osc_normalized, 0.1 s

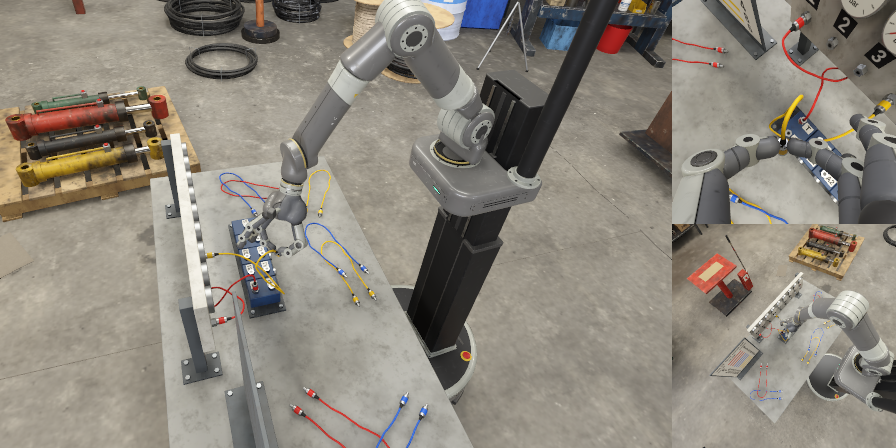R 606 42 1055, 31 29 -90, 67 -74 -1, 7, tips 0 -17 159, 30 94 176, 0 14 161, -30 94 176. Base. Camera 836 868 1989, -32 -65 -69, -93 37 8

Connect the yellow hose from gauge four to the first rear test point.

[0.018, -0.040, 0.000, 0.060, -0.065, 0.060, 1.00, 0.000, 0.000, 0.000, 0.000, 0.000, 0.000, 0.000, 0.000, 0.000, 0.000, 0.000, 0.000, 0.000, 0.000, 0.000]
